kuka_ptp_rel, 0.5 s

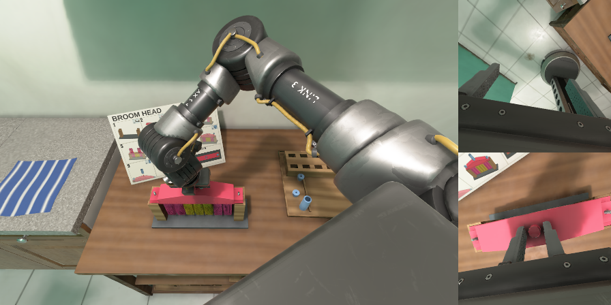R joints 94 5 -123 109 -72 -21 45, 485 -126 215, 30 -17 -94, -50 -87 0, 29. L joints -23 128 23 114 -70 29 134, 420 473 478, 0 0 -100, 0 -100 0, 110. Torso joints 916. Base. Head -30 50. Camera 117 -38 807, 56 -32 -77, -50 -87 0

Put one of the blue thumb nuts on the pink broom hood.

R: PTP_REL {A1 2.03, A2 1.47, A3 1.15, A4 2.49, A5 -0.62, A6 1.47, A7 -0.05}
R: GRIP(44.0)
L: PTP_REL {A1 0.02, A2 0.03, A3 0.05, A4 0.09, A5 0.00, A6 0.00, A7 0.11}
